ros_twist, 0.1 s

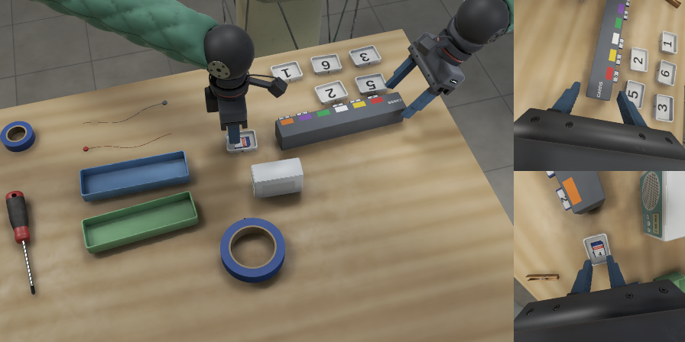R 633 -259 865, 1 0 -100, 100 -7 1, 27. L 623 74 874, 5 -57 -82, -100 -10 0, 68. Camera 1322 -334 1779, -54 9 -84, 19 98 -1

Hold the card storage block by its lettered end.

right_twist: {linear: {x: -0.034, y: 0.050, z: 0.020}, angular: {x: 0.09, y: -0.18, z: -0.65}}
right_gripper: {position: 0.027}
left_twist: {linear: {x: -0.002, y: -0.021, z: -0.052}, angular: {x: 0.00, y: 0.00, z: 0.00}}
left_gripper: {position: 0.068}
